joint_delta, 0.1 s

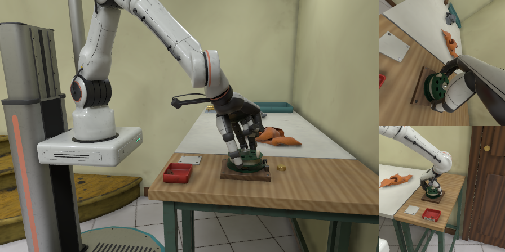R joints 31 23 107 36 63 -161, 606 -158 52, 32 -11 -94, 31 95 0, 91, tips 20 9 177, 33 122 178, 8 122 178, -15 61 80, -31 59 72. Torso joints 443. Base. Camera 564 -911 310, -15 96 -22, 99 15 -2

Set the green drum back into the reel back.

R499500497491503498501t500499500i500500500m500501500r500500500l501500501 B500500500
